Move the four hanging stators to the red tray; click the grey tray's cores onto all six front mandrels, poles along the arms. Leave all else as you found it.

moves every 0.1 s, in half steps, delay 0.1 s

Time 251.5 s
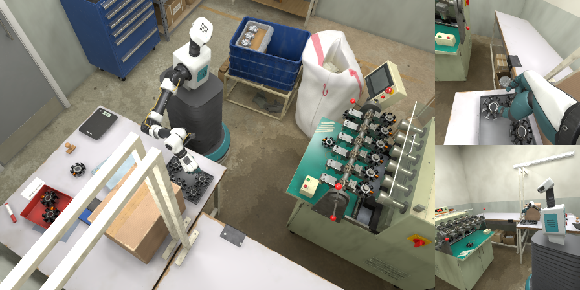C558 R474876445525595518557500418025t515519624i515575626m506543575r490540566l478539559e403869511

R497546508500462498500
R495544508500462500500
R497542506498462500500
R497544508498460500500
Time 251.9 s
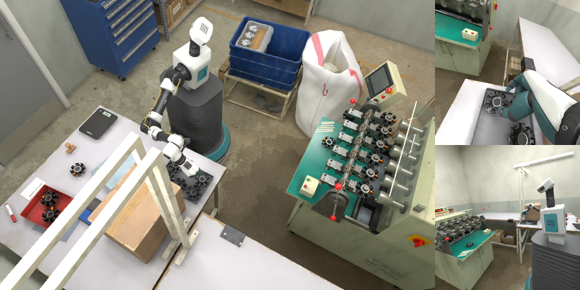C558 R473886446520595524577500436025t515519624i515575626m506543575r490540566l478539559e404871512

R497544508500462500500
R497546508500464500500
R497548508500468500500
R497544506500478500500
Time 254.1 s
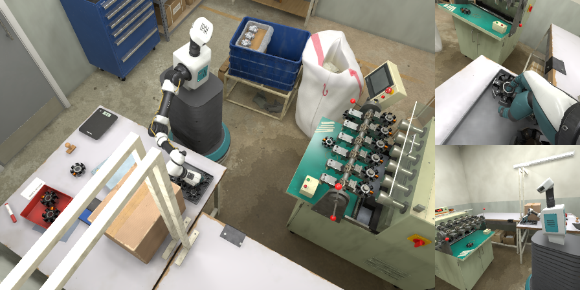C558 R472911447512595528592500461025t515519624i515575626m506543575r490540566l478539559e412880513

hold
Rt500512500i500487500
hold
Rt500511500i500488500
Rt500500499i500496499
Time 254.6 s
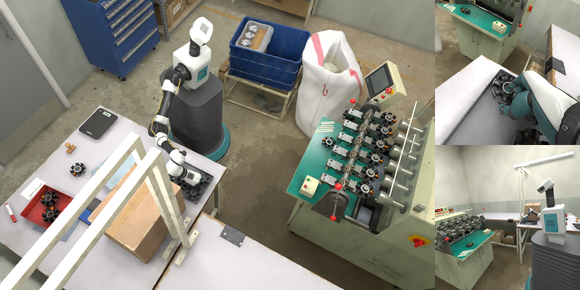C558 R472910447512595528592500461014t515526625i515567626m506543575r490540566l478539559e412880513

Rt501511496i502485495m500500498r500501498l501500499
Rt502523492i504475490m500500497r500500497l501500497
Rt504532488i506470487m500500497r500500497
Rm500500497r500500497l501500497
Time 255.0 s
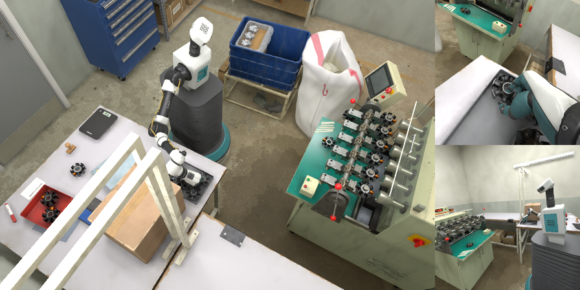C558 R472911447512595528592500461013t515526624i515564625m506543573r490540564l479539557e412880513

Rm500500497r500500497
Rm500500497r500500497l501501498
R500486502m500500497r500500497l500500498
R500472502
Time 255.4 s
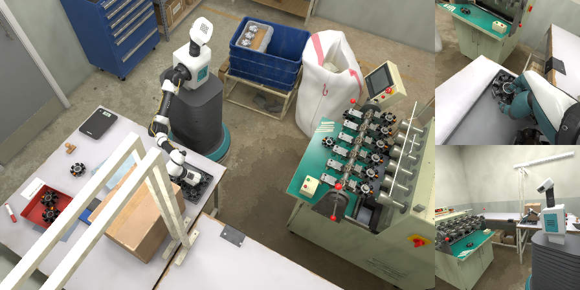C558 R472911447512595528592500461012t515527624i515564625m506543569r491540561l480540555e412880513

R500456504m500500497r500501497l500500498
R500448504
R502436504i506470487m500500497
R502422504500502498500m500500497r499501499l500501499
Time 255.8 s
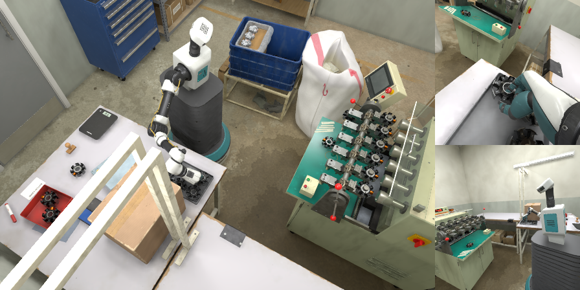C558 R472903447511595528592501461012t515527624i515564625m506544566r491541558l479540552e412877511

R513422509500510498500
R529436516500522500500
R546456522500534500500t503531488m500502499r500501499l500501499
R554472526500538500500
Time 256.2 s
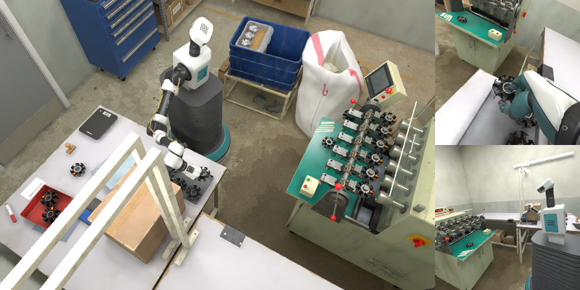C558 R476890448514595527588500452012t515527624i515564625m506544563r490541557l479541552e411875511

R556480527500540498500
R558482525500540498500
R556482525500540500500
R556484527500540500500
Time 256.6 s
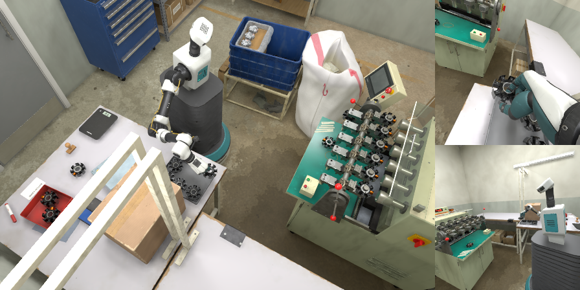C558 R487887453521595522571500430013t515527624i515564625m506545562r490542556l478541551e416882513

R556484525500540500500
R556482525500542500500
R556482525498540500500
R556482527498540500500
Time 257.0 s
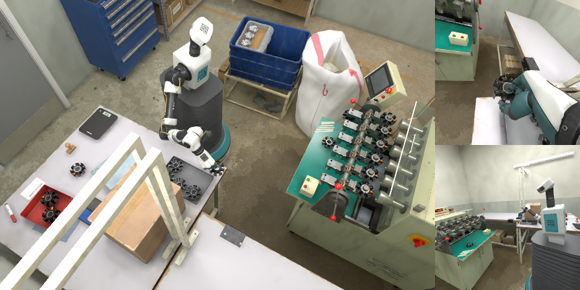C558 R499884457527595516549501413013t515527624i515564625m506545562r490542556l478541551e436893517

R556482527500540500500
R556482527500540500500
R556482525500540500500
R556484525498540502500
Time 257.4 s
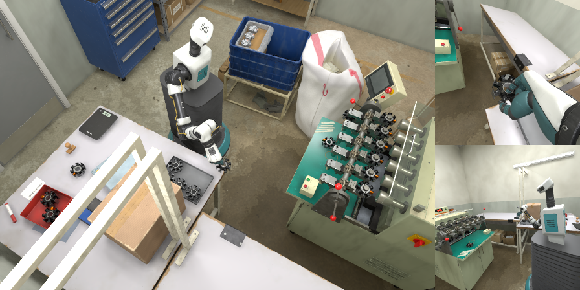C558 R510882462531595508523501403013t515527624i515564625m506545562r490542556l478541551e462897526

R556482525498540502500
R556484527500540502500
R552484526500536502500
R544486522498532502500
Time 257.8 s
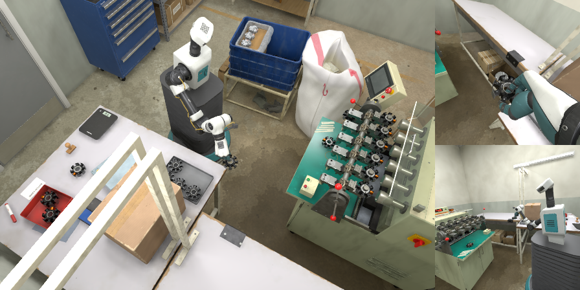C558 R521879466531595500495501400013t515527624i515564625m506545562r490542556l478541551e484893537

R529486516498522500500
hold
R502494502
hold
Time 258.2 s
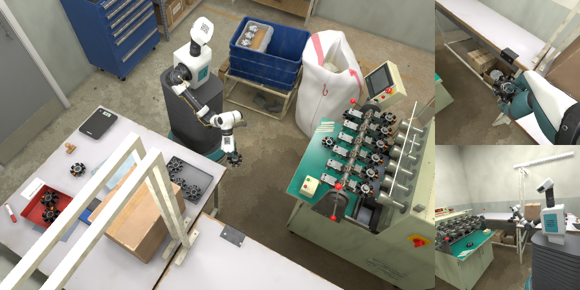C558 R527878468530595495482501402013t515527624i515564625m506545562r490542556l478541551e489891541

Rt502530489r500501499
hold
B502500505
R500494504498500500500 B506501514
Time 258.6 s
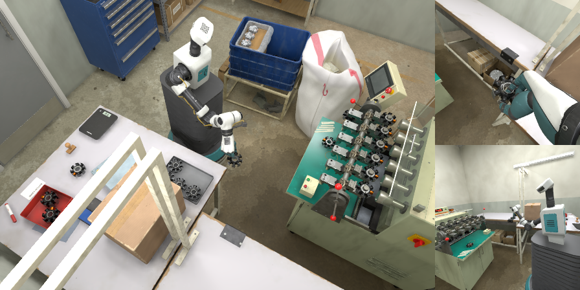C558 R527878468531595495483501402013t515527624i515564625m506545562r490543556l478541551e489891541

B511502525
B515503536
B519504546
B523505554
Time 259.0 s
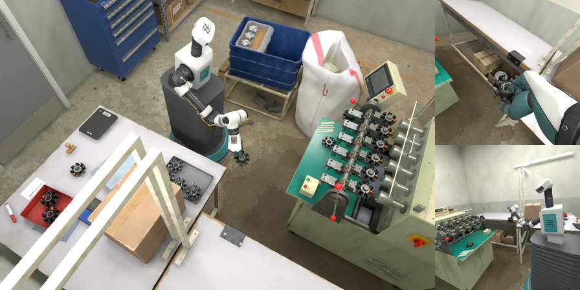C558 R543878471531595497491500400013t515527624i515564625m506545562r490543556l478541551e502891541

B527506562
B529506568
B531507575
B533508579
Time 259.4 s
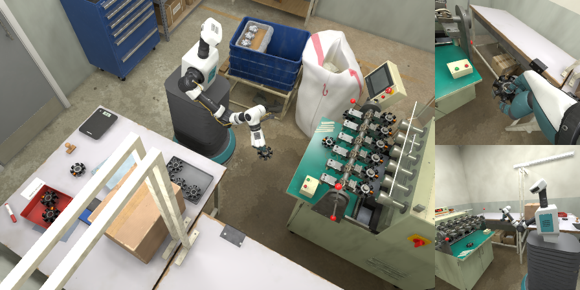C558 R579878483531595503509500400013t515527624i515564625m506545562r490543556l478541551e527891545

B535509583
B535509583
B535508584
B535508585
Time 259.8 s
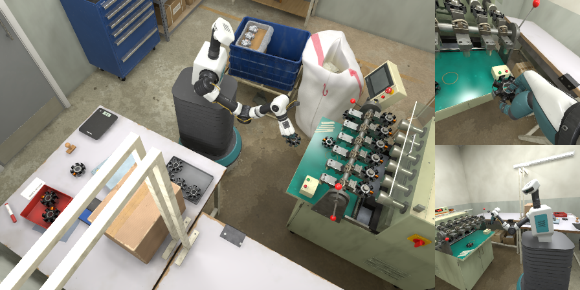C558 R621878508529595510532500405013t515527624i515564625m506545562r490543556l478541551e557891556

B534508581
B533508578
B530507572
B528507567
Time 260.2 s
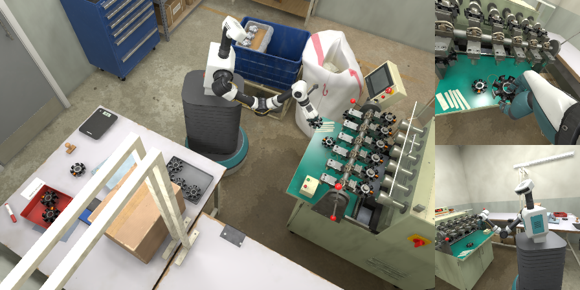C558 R656878541526595516553500415013t515527624i515564625m506545562r490543556l478541551e581891573

B525506559
B521504550
B517503541
B513502531
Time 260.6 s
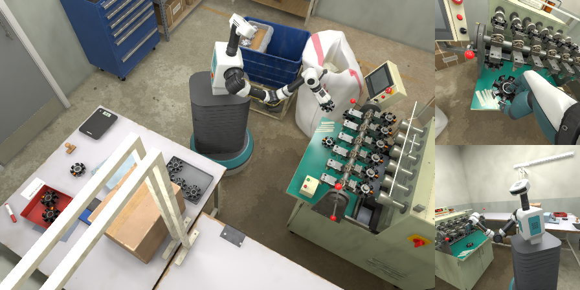C558 R675878569523595520566500425013t515527624i515564625m506545562r490543556l478541551e595891587

B508502520
B504501510
hold
hold
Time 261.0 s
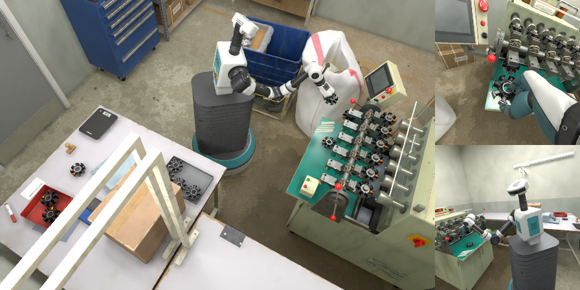C558 R680878579522595522570500428013t515527624i515564625m506545562r490543556l478541551e598891591

R498496500
hold
hold
hold
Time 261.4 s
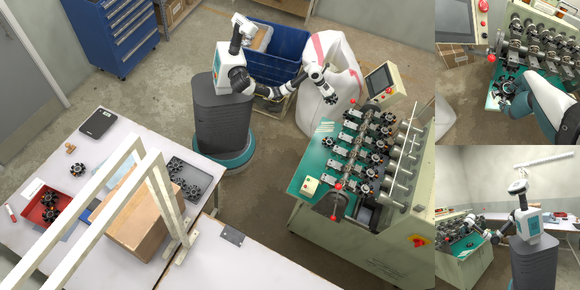C558 R680878578522595522570500428013t515527624i515564625m506545562r490543556l478541551e598891590

hold
R503492484500506500500
R509488463498512498500
R519484434498520498500
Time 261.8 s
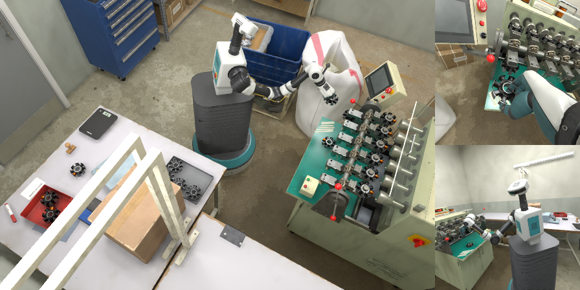C558 R681878575523595521567500426013t515527624i515564625m506545562r490543556l478541551e600891588

R525482418498526498500
R530478405498532498500
R530476403498532498500
R530476401498532498500
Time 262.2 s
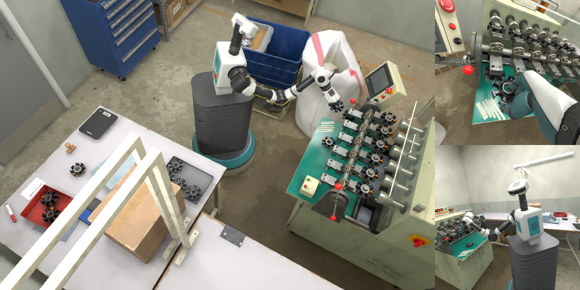C558 R687875557527595515551499414013t515527624i515564625m506545562r490543556l478541551e605886576

R530478403498532498500
R530480407496530498500
R531486417496526498500
R535498437498518498500
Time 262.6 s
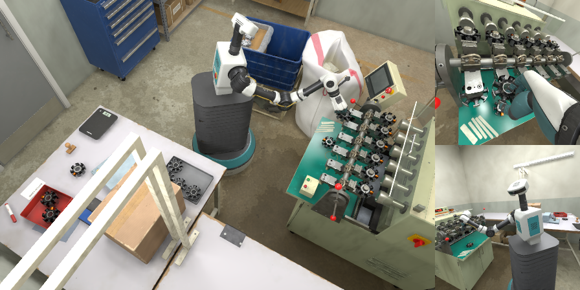C558 R694872538529595508533498406013t515527624i515564625m506545562r490543556l478541551e610878567

R539512459
R530518479
R517514491498502498500
R506512498
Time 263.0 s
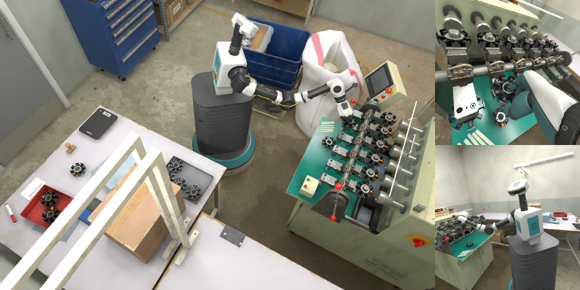C558 R701876531530595507529498404013t515527624i515564625m506545562r490543556l478541551e611874564

R500510500
hold
R496500502
hold
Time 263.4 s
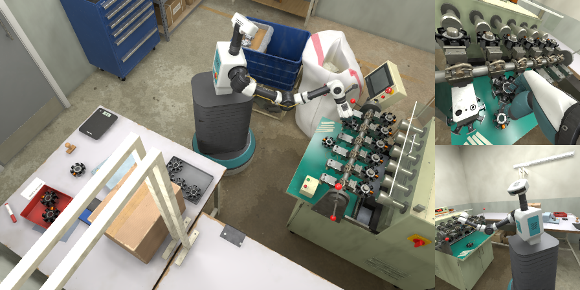C558 R701877531531595506528497404013t515527624i515564625m506545562r490543556l478541551e611874564

hold
R498502504t501516496i503484495
Rt500499500i500499500
Rt500498500i500502500
Rt500496500i500503500
Rt500493500i500508500m500500502r500499502l500499501
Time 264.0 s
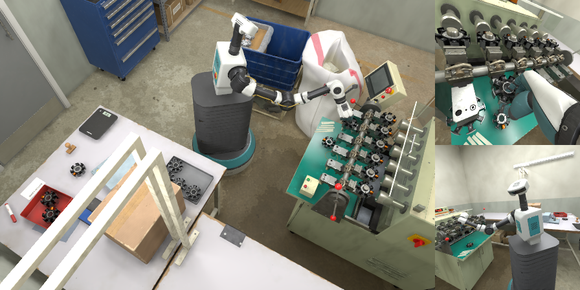C558 R701878531530595506528497404016t515525624i515567626m506545563r490543556l478541551e611875564

Ri500508499m500498507r500498506l500498505
Rt500497500i500505499m500498507r500499504
Ri500501500m500499508r500497504
Ri500499500m500500505r500499505l501500502
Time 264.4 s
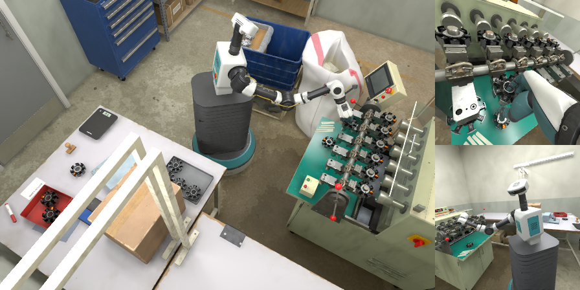C558 R701878531530595506528497404025t515519624i515574625m506543569r490541560l478539555e611875565

hold
R496488500i500499500m500500502l500500502
R496474500r500500502l500500502
R498462500502500498500r500500501
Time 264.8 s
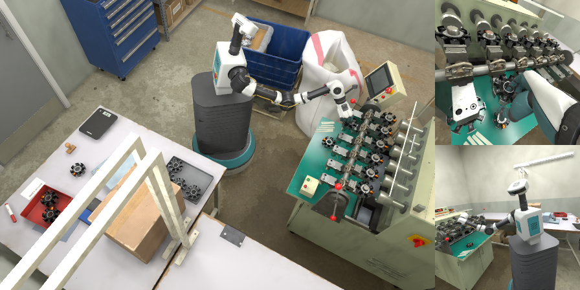C558 R701877531530595506529497404024t515520624i515574625m506543574r490540565l478539557e611874564

R498460496501500492500l500500502
R495466490503502484500
R495474482504502474500
R494480480505504467500l501500500
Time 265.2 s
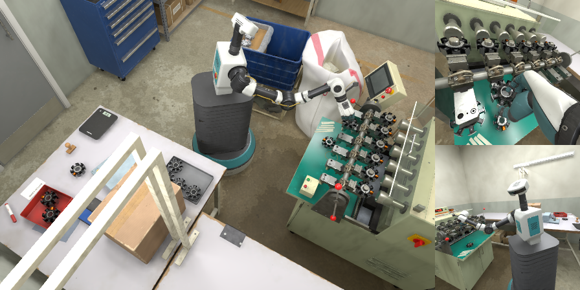C558 R701871530537593507528496404024t515520624i515574625m506543574r490540566l478539559e611875562

R494484478505504465500
R495484482503502470500
R495486484502502474500
R497490492502502482500
